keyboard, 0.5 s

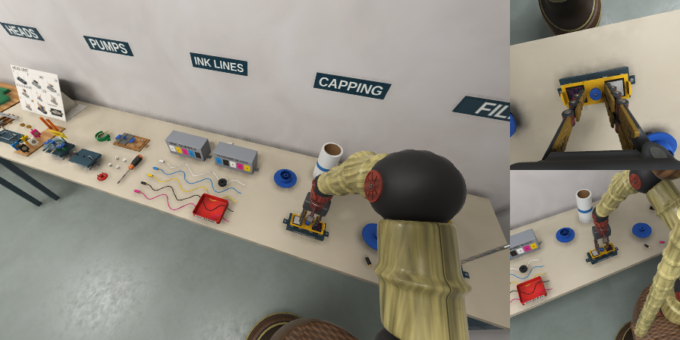R 238 862 394, 0 100 -1, -89 1 45, 40. Base. Camera 934, 0 78 62, 100 0 0

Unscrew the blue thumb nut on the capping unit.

> a1 x26
